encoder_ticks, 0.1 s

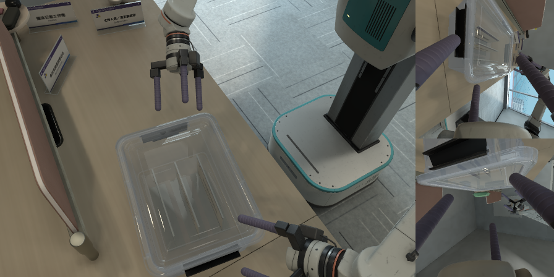R joints 109 34 63 82 -14 -30 87, 780 6 233, 38 80 -47, -81 3 -59, 116. L joints 122 38 12 51 53 -80 7, 805 405 227, 43 -73 -53, 18 -50 85, 116. Torso joints 628. Camera 997 566 949, -26 -50 -83, -88 48 -1
3291,2434,2765,2983,1892,1711,3035,116,3433,2482,2190,2632,2656,1139,2127,116,628

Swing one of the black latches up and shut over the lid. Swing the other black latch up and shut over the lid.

3179,2489,2862,2982,1917,1700,2977,116,3329,2496,2251,2559,2754,1128,2102,116,628
